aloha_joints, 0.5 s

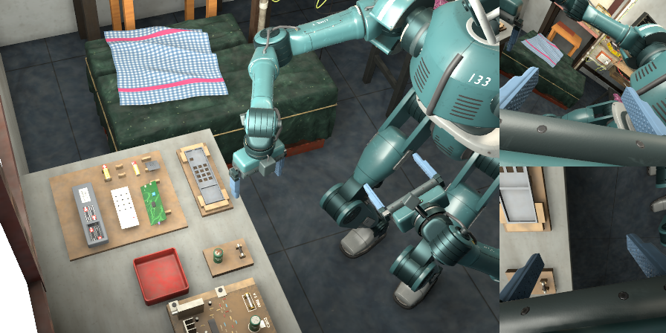R joints 75 30 -66 79 -104 102 143, 539 -171 84, -2 3 -100, -99 14 2, 110. L joints 43 30 -21 101 -57 89 -26, 393 78 247, -35 -92 -20, -88 25 40, 110. Torso joints 290. Base. Camera 1225 436 1358, -44 -41 -80, -74 67 7
[0.752, 0.528, -0.360, 1.769, -0.987, 1.562, -0.454, 1.00, 1.306, 0.529, -1.160, 1.384, -1.815, 1.781, 2.496, 1.00, 0.290, 0.000, 0.000, 0.000]

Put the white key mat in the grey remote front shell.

[0.749, 0.528, -0.360, 1.769, -0.988, 1.562, -0.457, 1.00, 1.360, 0.533, -1.243, 1.352, -1.842, 1.789, 2.604, 1.00, 0.291, 0.000, 0.000, 0.000]
